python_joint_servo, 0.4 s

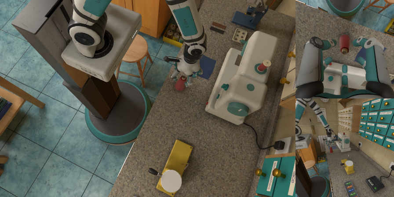R joints -19 24 130 0 26 -34, 431 127 152, 0 0 -100, 59 80 0, 78, tips 0 -47 147, 45 -14 147, 27 38 147, -27 38 147, -45 -15 147. Torso joints 881. Camera 452 -337 1013, -14 30 -94, 90 43 0
arm.servo_j([-0.329, 0.428, 2.269, -0.005, 0.445, -0.600])
arm.gripper.move(0.078)
arm.move_thumb(0.000, -0.047, 0.147)
arm.move_index(0.045, -0.014, 0.147)
arm.move_middle(0.027, 0.038, 0.147)
arm.move_ring(-0.027, 0.038, 0.147)
arm.move_little(-0.045, -0.015, 0.147)
torso.move(0.881)

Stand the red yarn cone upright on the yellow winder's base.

arm.servo_j([-0.324, 0.564, 2.238, -0.007, 0.341, -0.604])
arm.gripper.move(0.060)
arm.move_thumb(0.000, -0.038, 0.147)
arm.move_index(0.035, -0.011, 0.147)
arm.move_middle(0.021, 0.030, 0.147)
arm.move_ring(-0.022, 0.030, 0.147)
arm.move_little(-0.035, -0.011, 0.147)
